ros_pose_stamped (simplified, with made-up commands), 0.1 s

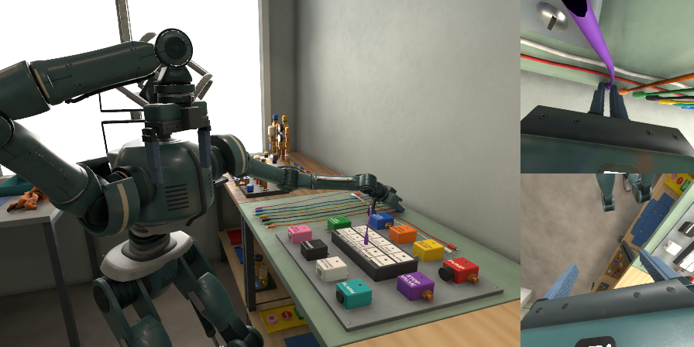R 300 -189 367, 0 0 -100, 0 100 0, 110. L 528 711 15, 45 65 -61, -83 56 0, 10. Base. Camera 750 -601 519, -54 80 -27, 83 55 -3
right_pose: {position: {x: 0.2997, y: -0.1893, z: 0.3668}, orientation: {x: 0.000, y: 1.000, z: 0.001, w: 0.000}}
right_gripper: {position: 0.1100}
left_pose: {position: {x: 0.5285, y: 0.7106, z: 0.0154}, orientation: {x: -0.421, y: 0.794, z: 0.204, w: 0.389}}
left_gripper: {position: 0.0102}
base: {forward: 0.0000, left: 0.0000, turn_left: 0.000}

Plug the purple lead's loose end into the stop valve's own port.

right_pose: {position: {x: 0.2997, y: -0.1891, z: 0.3667}, orientation: {x: 0.000, y: 1.000, z: 0.001, w: 0.000}}
left_pose: {position: {x: 0.5304, y: 0.7045, z: 0.0214}, orientation: {x: -0.421, y: 0.794, z: 0.204, w: 0.389}}
left_gripper: {position: 0.0002}
base: {forward: -0.0002, left: 0.0000, turn_left: 0.000}
